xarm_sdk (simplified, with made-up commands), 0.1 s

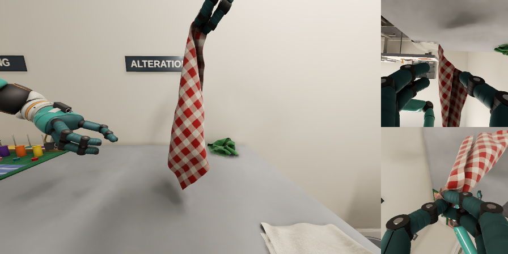R 500 -28 1181, 46 51 -73, -83 -6 -56, 0, tips 0 -5 142, 12 8 145, -12 4 144. L 494 215 924, -8 -90 -43, 100 -9 0, 41, tips 0 29 146, 12 -28 147, -12 -28 146. Base. Head 0 11. Camera 196 0 1020, 98 0 -20, 0 -100 0
right.set_servo_cartesian([499.5, -27.6, 1181.1, -142.4, 23.4, -69.2])
right.set_gripper_position(0)
right.move_thumb(0.0, -4.8, 142.4)
right.move_index(11.5, 7.6, 144.7)
right.move_middle(-11.5, 4.3, 143.9)
left.set_servo_cartesian([494.4, 214.7, 923.9, -179.7, 64.5, 85.4])
left.set_gripper_position(274)
left.move_thumb(0.0, 29.3, 145.7)
left.move_index(11.5, -28.4, 146.6)
left.move_middle(-11.5, -28.4, 146.4)
base.move(0.0, 0.0, 0.0)
head.move(-0.1, 11.4)

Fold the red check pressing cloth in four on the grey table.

right.set_servo_cartesian([498.8, -30.1, 1181.1, -142.4, 23.4, -61.7])
right.move_thumb(0.0, 14.3, 130.4)
right.move_index(11.5, -8.9, 137.3)
right.move_middle(-11.5, -8.8, 136.8)
left.set_servo_cartesian([496.3, 205.6, 931.0, -179.8, 65.0, 84.8])
left.set_gripper_position(269)
left.move_thumb(0.0, 29.8, 145.7)
left.move_index(11.5, -28.6, 146.6)
left.move_middle(-11.5, -28.7, 146.5)
base.move(-0.2, 0.0, 0.0)
